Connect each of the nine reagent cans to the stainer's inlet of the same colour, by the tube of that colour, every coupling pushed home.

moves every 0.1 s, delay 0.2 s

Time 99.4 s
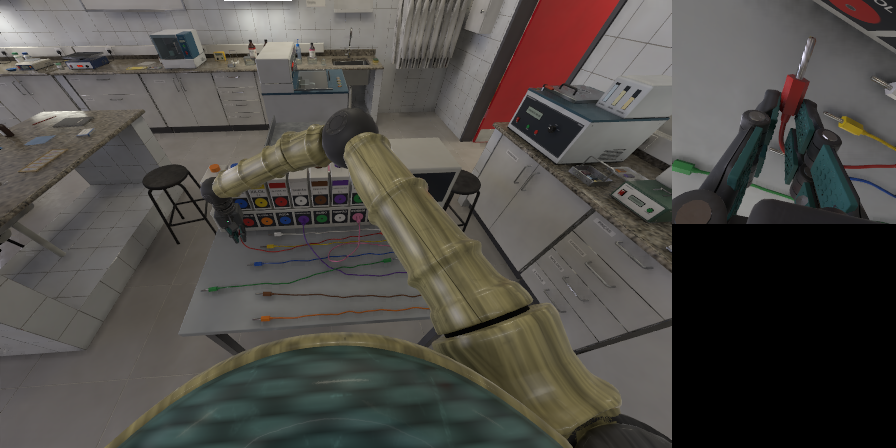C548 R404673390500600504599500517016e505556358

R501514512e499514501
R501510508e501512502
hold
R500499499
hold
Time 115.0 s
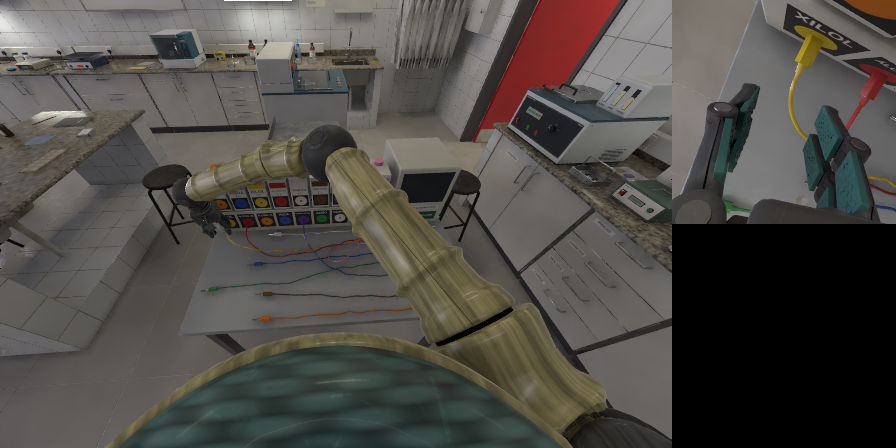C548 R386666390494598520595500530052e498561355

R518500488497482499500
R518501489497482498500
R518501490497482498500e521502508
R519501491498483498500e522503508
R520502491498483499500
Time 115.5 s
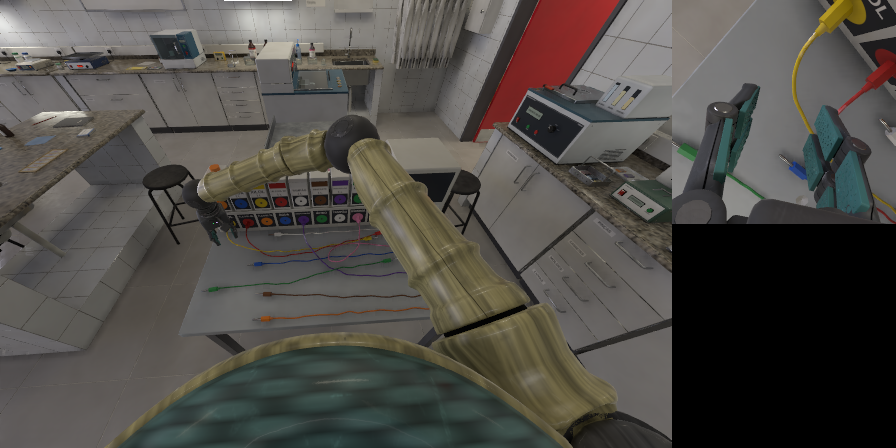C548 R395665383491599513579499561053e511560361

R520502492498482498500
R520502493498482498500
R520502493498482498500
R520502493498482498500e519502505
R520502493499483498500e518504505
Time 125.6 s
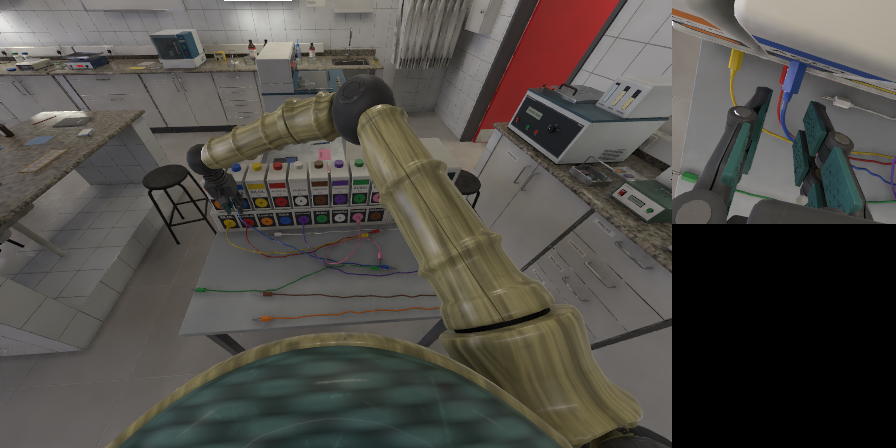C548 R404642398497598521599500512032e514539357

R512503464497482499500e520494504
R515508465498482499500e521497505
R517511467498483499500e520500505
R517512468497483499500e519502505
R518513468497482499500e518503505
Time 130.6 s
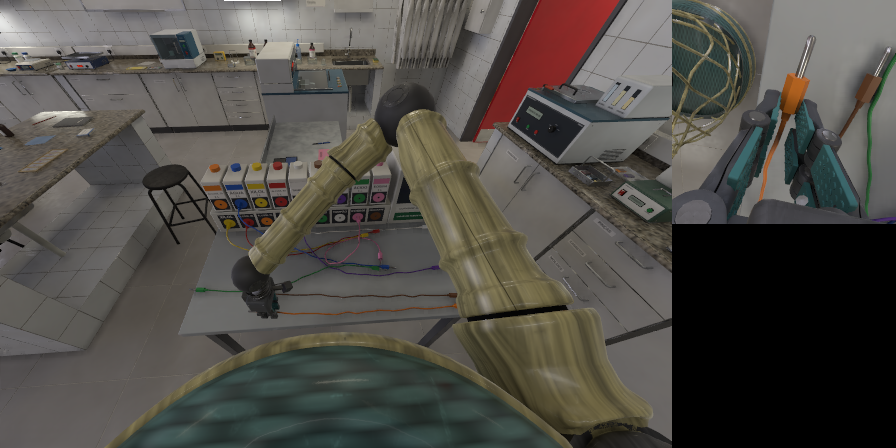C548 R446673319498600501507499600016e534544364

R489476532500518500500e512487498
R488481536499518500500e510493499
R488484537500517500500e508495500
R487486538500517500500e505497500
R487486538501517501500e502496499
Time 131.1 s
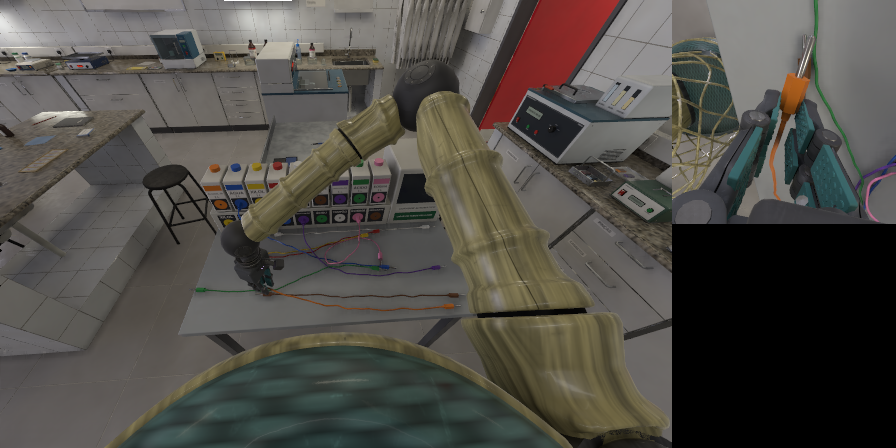C548 R440659338498600501542500591016e540538363

R487486538501517501500e501497499
R488485538501518500500e499497499
R488486538500518500500e497498499
R487486538500517500500e495498499
R487487538501517500500e494499499
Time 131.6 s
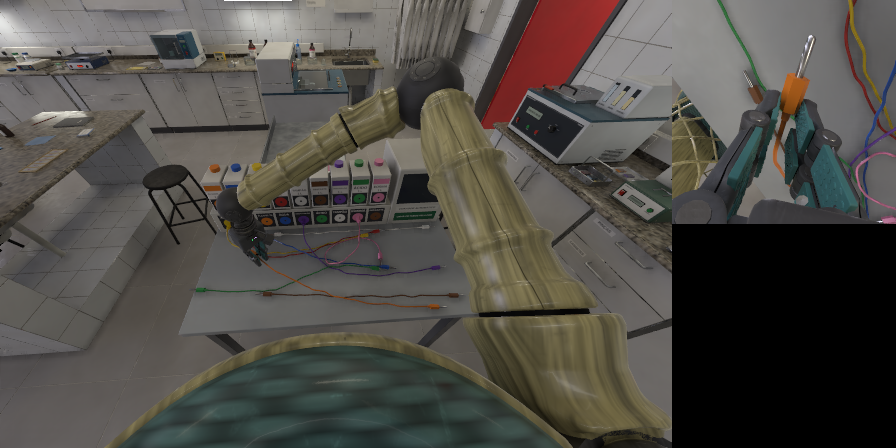C548 R434652357498600502567500574016e541537362

R488489538501517500500e492501499
R488495539501517500500e490505500
R489502539501518500500e488509501
R490514535501518501500
R492526531501517501500
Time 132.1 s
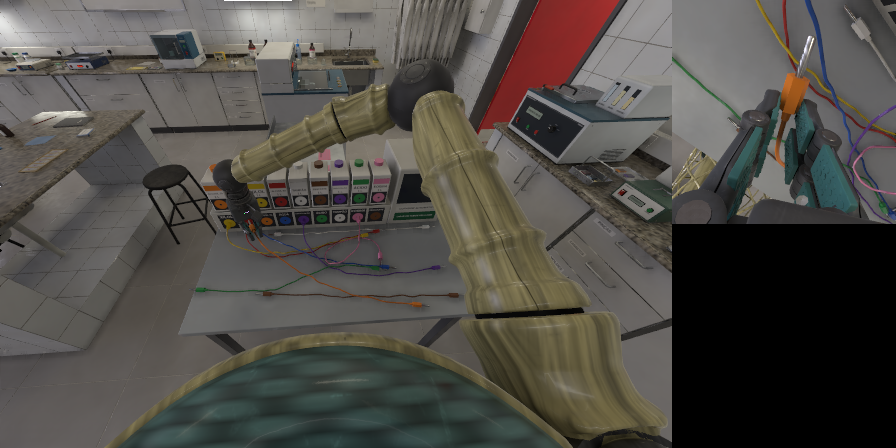C548 R427648378499600502588499548016e536539362

R495533525501517500500e485522503
R498538518501517500500e487526504
R499540514501517500500
R499540512500516501500
R499533509500510501500
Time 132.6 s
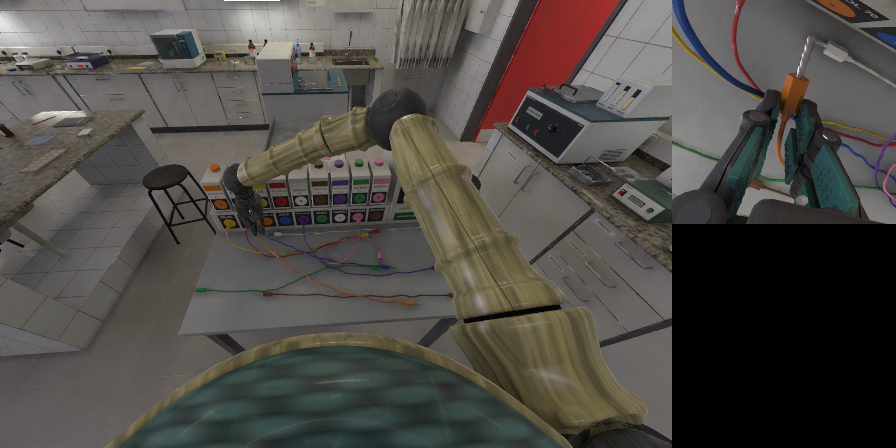C548 R424666391500600503599499516016e528552364

R500525507501503500500e495519502
R500513504e498511501
hold
hold
hold
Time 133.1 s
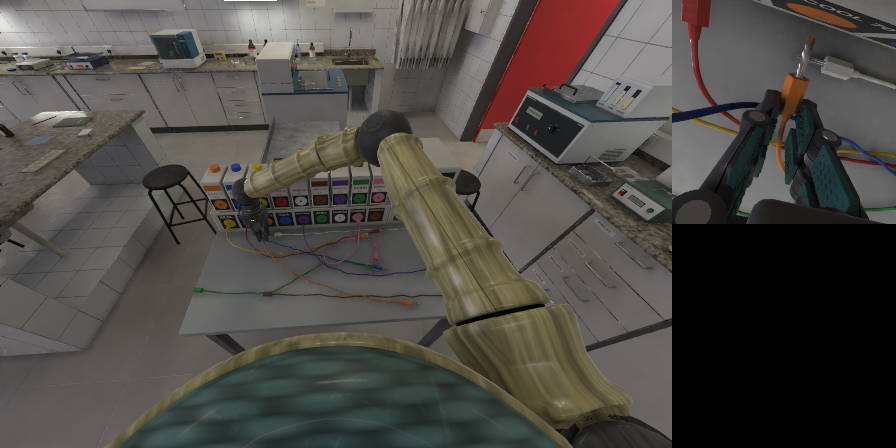C548 R424677395500600503600500508016e525559364

hold
hold
R501501504
R501502509
R500502511
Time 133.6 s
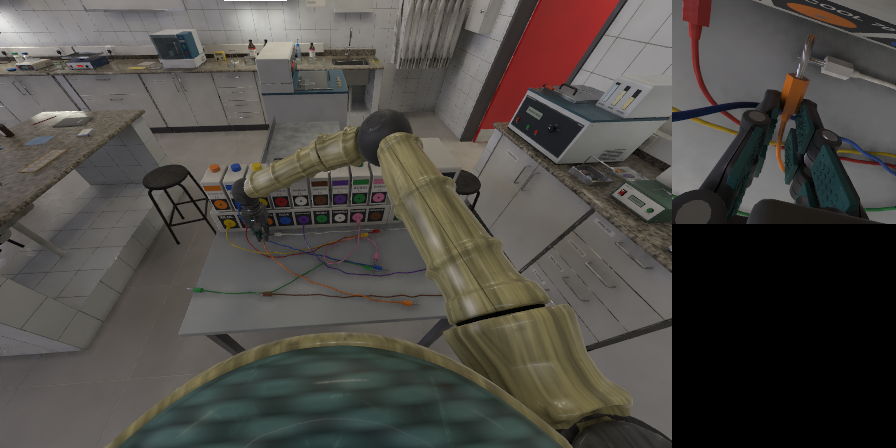C548 R424677396500600503600500508016e525559365

R499501512
R499501511
R499500510503501500500
R500501506507500501500
R500501504510500501500e498488498
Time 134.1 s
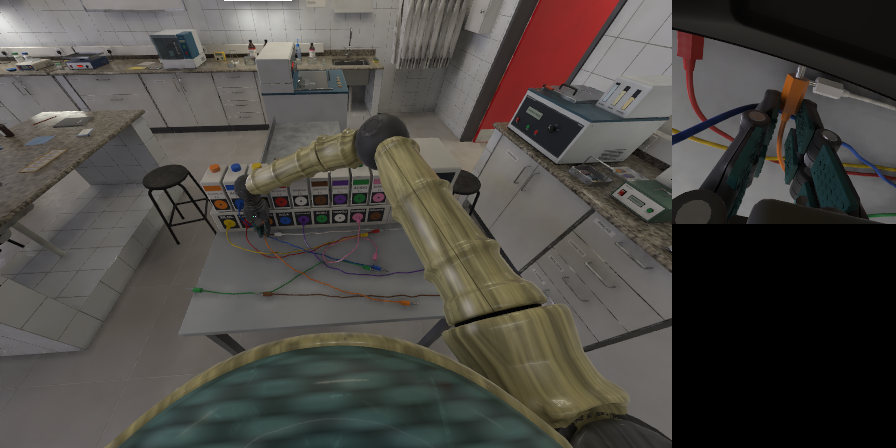C548 R424678401500600505600500507016e523561365

R500501503512500501500
R500501505512500501500
R499499510
R499497516504500500500
R499497521502500500500
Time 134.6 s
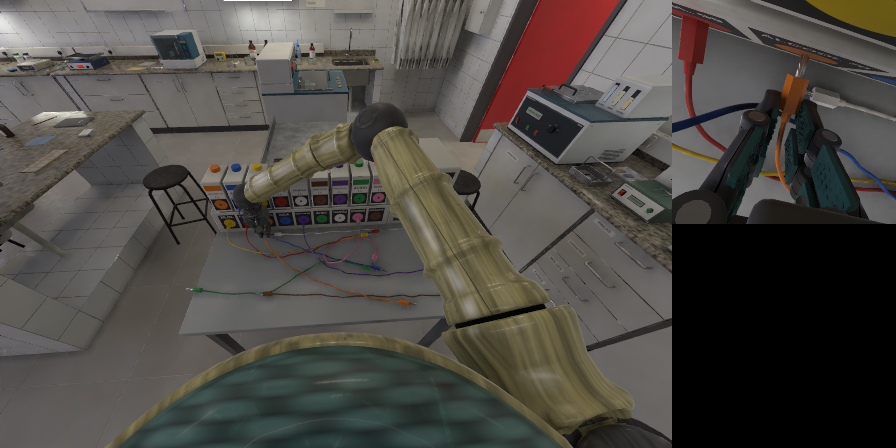C548 R424679402499598520600500507016e521555364

R499497525e500507501
R499498518
R500498516
hold
hold
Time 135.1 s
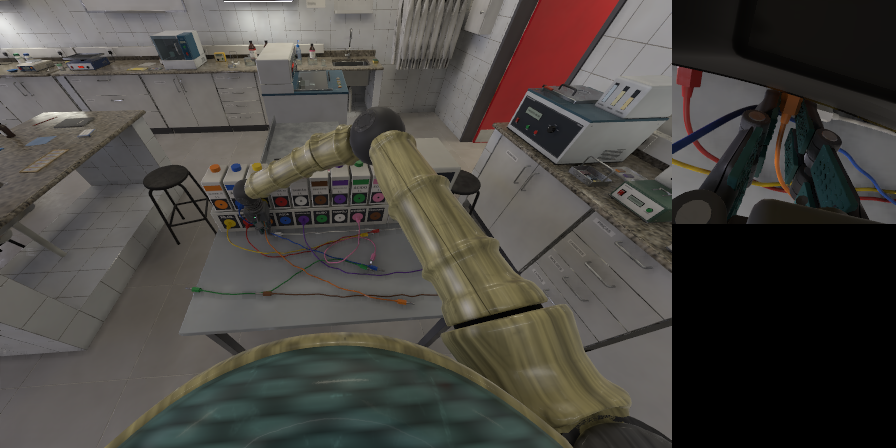C548 R423678406499598519600499507016e520558364

R500498509
R500498503
R500498501
R500498500503500500516
R501498500502500500500
hold
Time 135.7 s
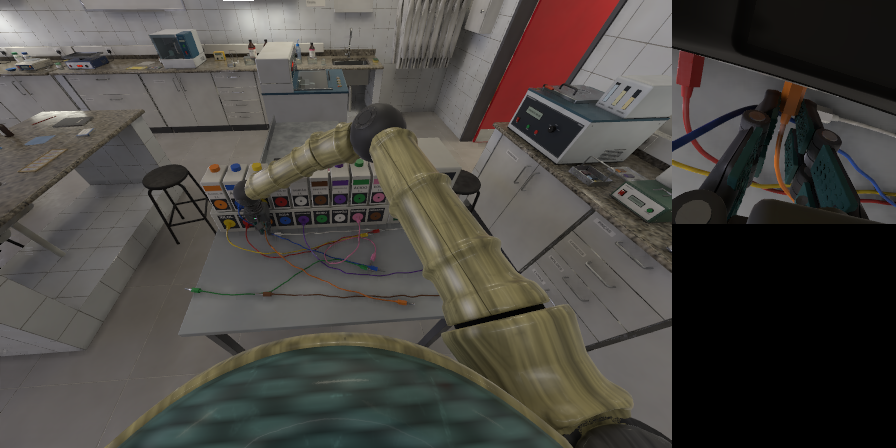C548 R424678405499598521600500508017e520556363

R500499500
R499498499
R500487494
R501474488500501500500e507480498
R501462482499505500500e508472496
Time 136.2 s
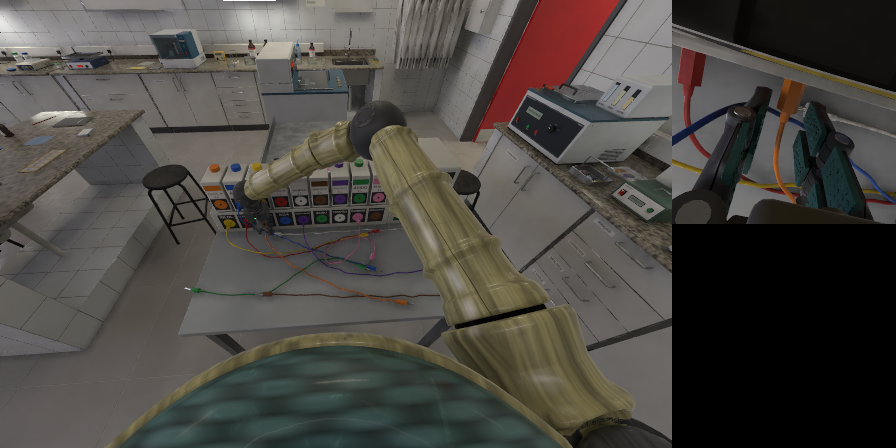C548 R424674403499598522600500507032e521552362

R501457478499509500520e507465493
R504455475499513500500e506462491
R508457472498516500500e509462490
R520466470497517500500e516465491
R532477470497518500500e523467492
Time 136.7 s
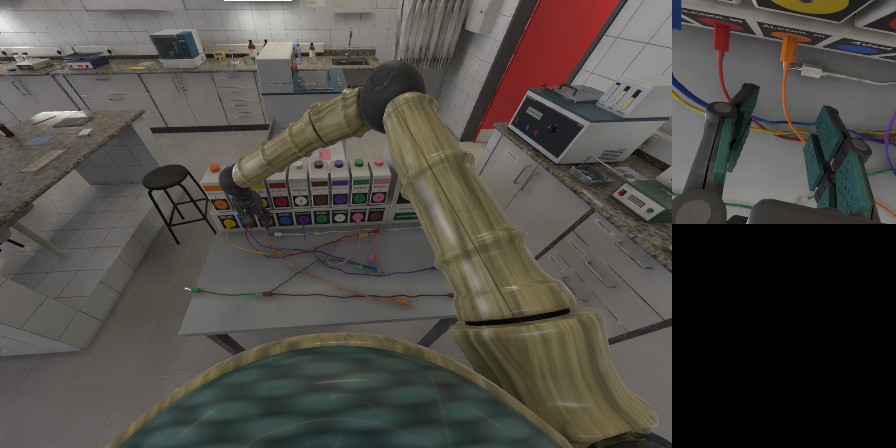C548 R427651391502598520599501485052e525534359

R541490472497518500500e527474494
R545500475497517500500e529480496
R548507477497517500500e530484497
R548509478498518500500e530487498
R548510478498518501500
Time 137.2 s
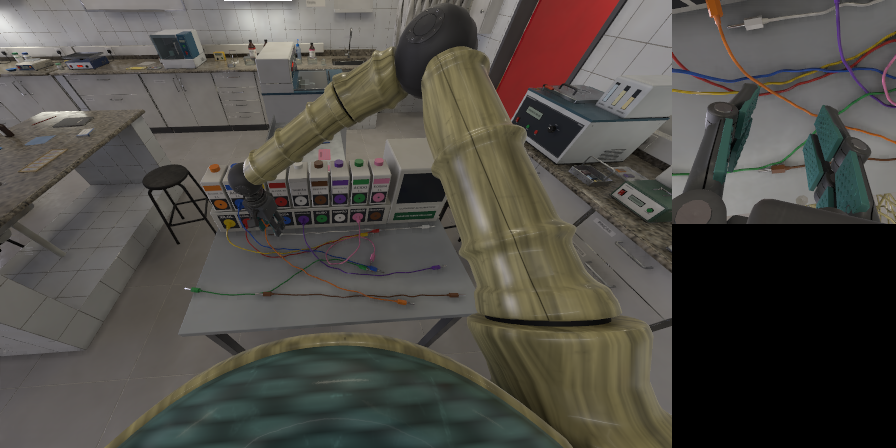C548 R450649376507599515589501454052e540519355

R548510479497517501500
R549510479497517500500e530490496
R548510478498518500500e531492496
R548510478498518501500e530491494
R548509479498517501500e530492493
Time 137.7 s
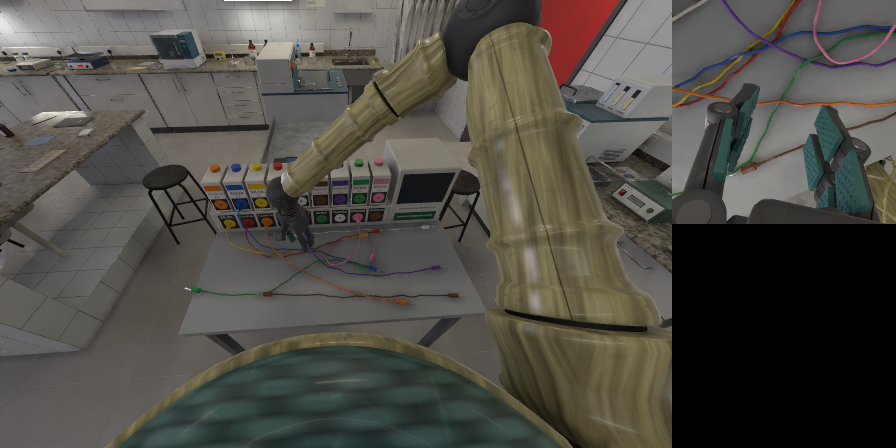C548 R474654366509599510571501430052e556513353

R547509479498517501500e531493494
R547510479499517501500e531494493
R547509479499517501500e531495492
R544509479499516501500e531496492
R531506485499512501500
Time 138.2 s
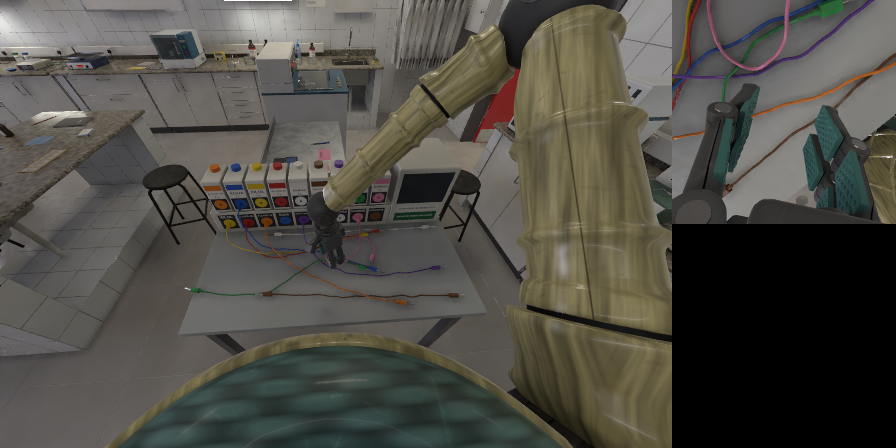C548 R503659353508600504542501409052e573509349

R518503492499507500500
R511502495499504500500
R510503495500504500500
R512503495500504500500
R512502494499504500500e502496497
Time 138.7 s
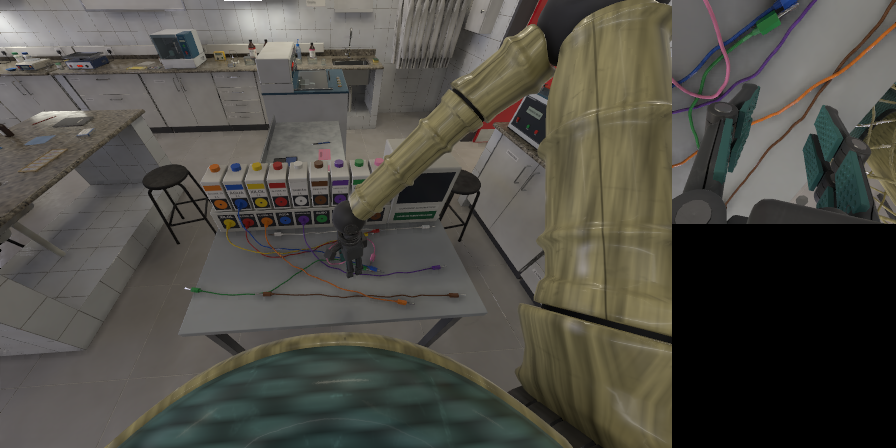C548 R512661349507600503531500405052e582508346

R510503493499504500500e471476491
R511503494500504500500e437458483
R511501494500504500500e423457478
R512500494500505500500e428467479
R515501495500506500500e445481483
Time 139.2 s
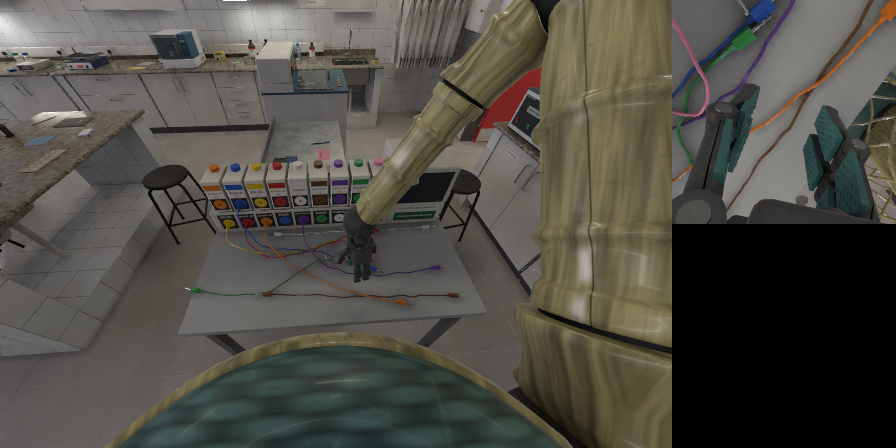C548 R519663346506600501523500403052e561494340

R516503495500505500500e460489488
R514503494500505500500e466494490
R513502493500505500500e469496492
R518504491500506501500e465499492
R531508485499511501500
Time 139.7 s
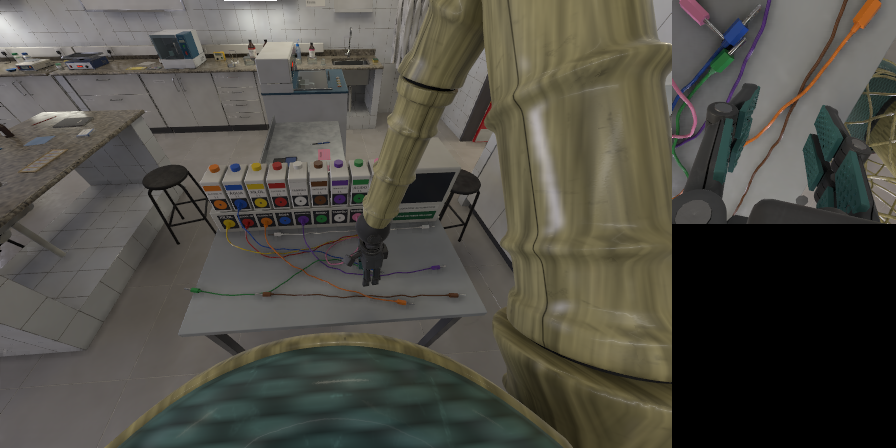C548 R527664343506600501513500401052e537487333

R541511482500515501500e460512500
R544515481500516501500e476520512
R539519483500515501500e495525521
R525521489500509501500e499526522
R511519495e495523516
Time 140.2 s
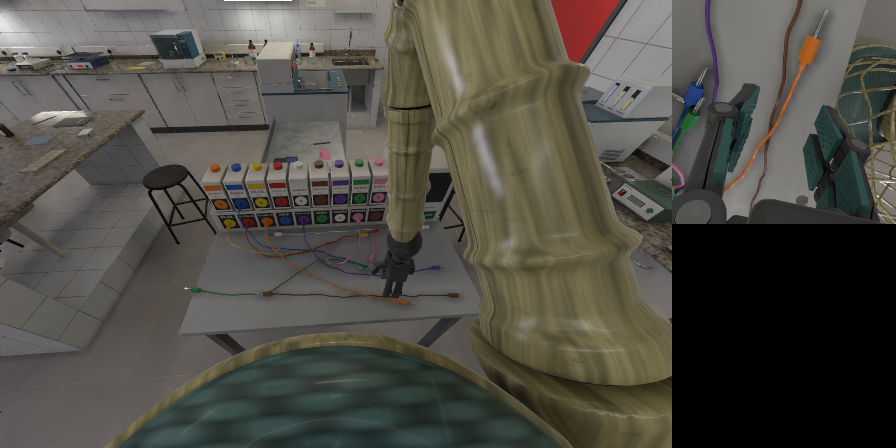C548 R547671334503600499487500401052e523495336

R502510498e494513508
R499502499e497504501
Re498500500
hold
R500503500500500500478e501502502
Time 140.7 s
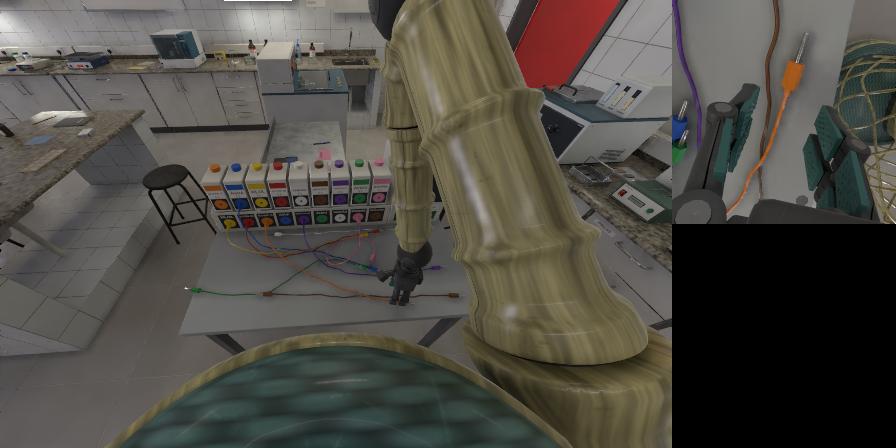C548 R550676333502600500485500401052e522502341

R499509499500500501500e505510508
R500515499500500502500e510515513
R502518499501500503500e512518516
R501518499e513519515
R500518499500500501500e510519514
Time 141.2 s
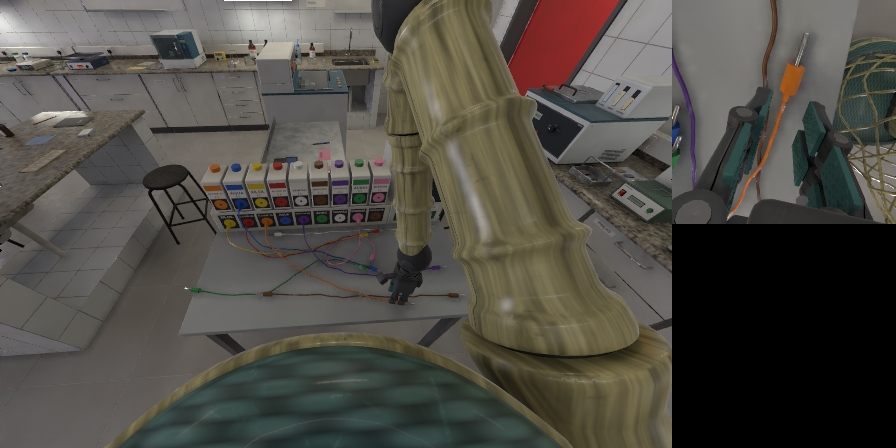C548 R550682332500600500485500401030e526507346

R499517499e505518512
R499512500
R500506500
hold
hold
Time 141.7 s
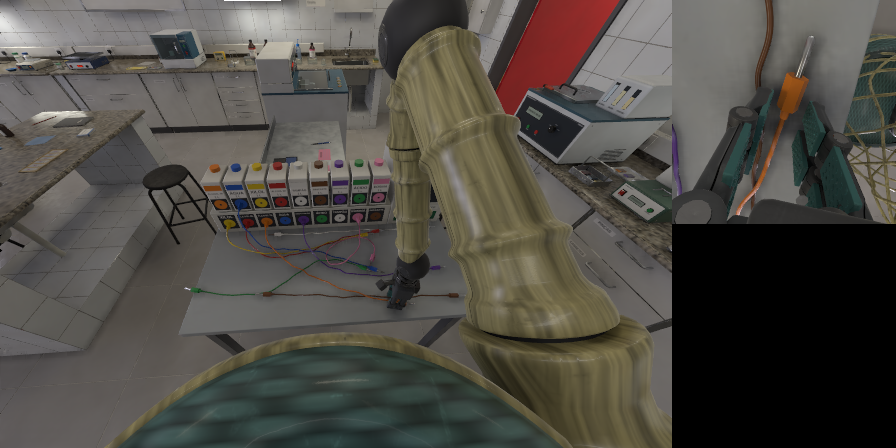C548 R550690332499600500485500401030e528515351

hold
R500501500500501500470
hold
hold
hold
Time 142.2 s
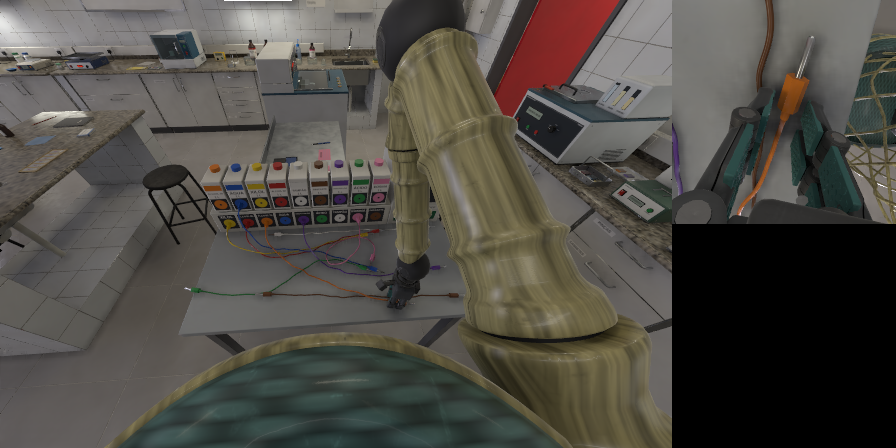C548 R550690333499600501484501401017e528515351

hold
hold
R500492499
R500481499500499500500
R500465499500495500500
R497454501500491500500e521448469
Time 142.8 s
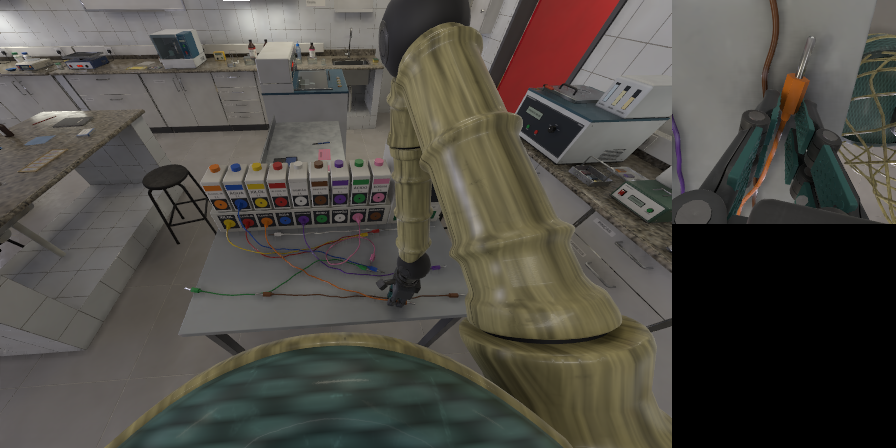C548 R550686332499600501485500401016e529511349

R484456504499488500500e516450466
R470466509499487500500e510460469
R459476513500486500500
R453485514500486501500
R451490515500486501500
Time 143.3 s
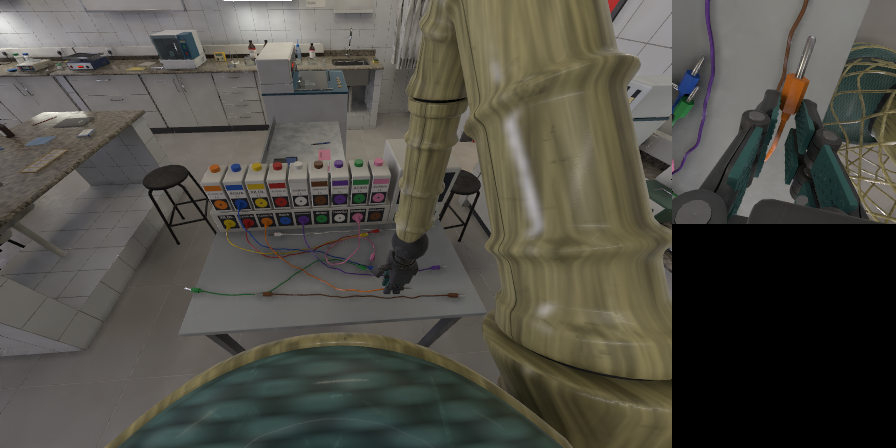C548 R536665336499600500510500400016e534488332

R451492516500486501500
R451493516500486500500
R451493515500486501500e502501501
R451493514500486501500e506503505
R452493515500487501500e504505507
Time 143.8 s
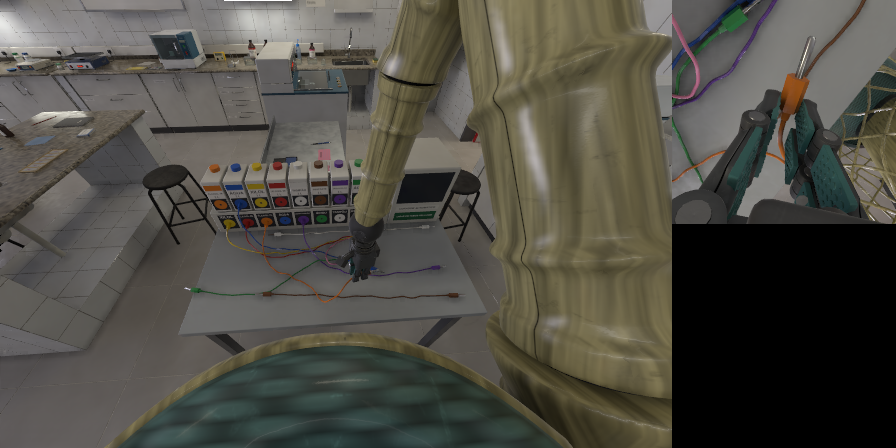C548 R512661344499600500533500406016e531485329

R452493515500487501500e502507507
R450492515500486500500e501509509
R451493514500486500500e499511510
R452493515500486501500
R452493515500486501500
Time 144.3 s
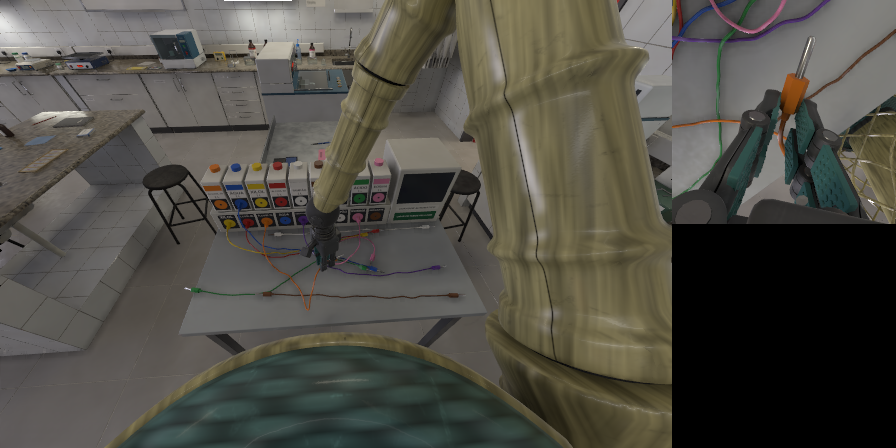C548 R482657353500600499559499419016e531490334

R451492515500486501500e494516512
R451493514500486501500e493518513
R452493515500486500500e490519512
R452493515501486500500e488520512
R451493515501487501500
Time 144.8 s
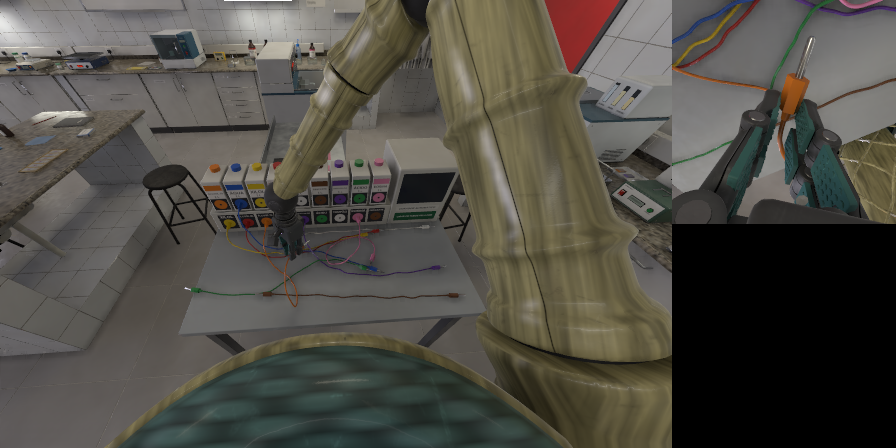C548 R458653360500600498577499436016e527499340

R451493515500487501500
R452493514500486501500
R452492515501486501500e481523508
R452492515501486500500e480525508
R451493515500486500500e476526507
